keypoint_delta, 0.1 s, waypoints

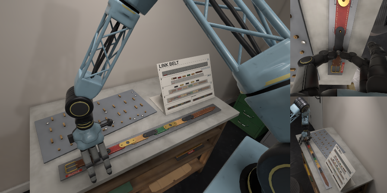R -182 599 387, 3 100 -4, 55 -5 -84, 5, tips 0 -16 158, 30 96 176, 0 13 160, -30 95 176. Camera 633, 3 59 81, 100 -6 0

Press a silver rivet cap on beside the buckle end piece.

R499503500504500495498501504t500505498i500500500m500493497r500500500
